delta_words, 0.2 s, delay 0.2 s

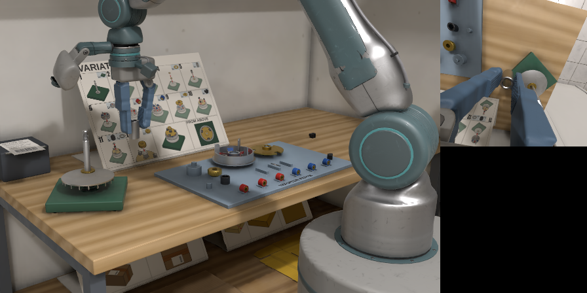R -196 293 1137, 1 100 0, -83 1 -56, 23. Base. Camera 460, 0 28 96, 100 -1 0

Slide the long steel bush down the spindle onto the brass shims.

R left 92 up 38 away 4 tipaway 0 close 7
